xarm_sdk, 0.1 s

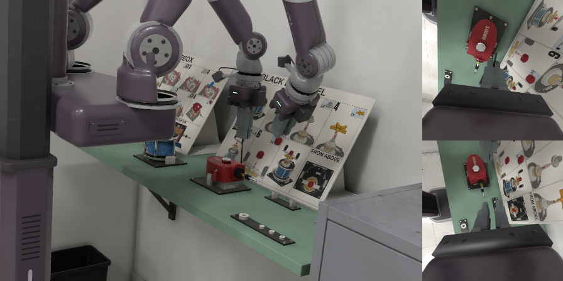R 406 -210 190, 21 57 -79, 97 -6 22, 16. L 430 -52 140, 0 0 -100, 98 21 0, 2. Base. Camera -615 -1272 511, 59 77 -24, 80 -59 8
right.set_servo_cartesian([406.1, -210.0, 190.2, 164.7, -34.5, 95.1])
right.set_gripper_position(146)
left.set_servo_cartesian([430.5, -51.9, 140.3, -179.8, -0.1, 102.1])
left.set_gripper_position(22)
base.move(0.0, 0.0, 0.0)

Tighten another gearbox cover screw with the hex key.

right.set_servo_cartesian([406.1, -210.2, 190.2, 164.7, -34.5, 95.1])
left.set_servo_cartesian([431.9, -51.5, 138.9, -179.4, 0.0, 74.2])
left.set_gripper_position(0)
base.move(-0.1, 0.0, 0.0)
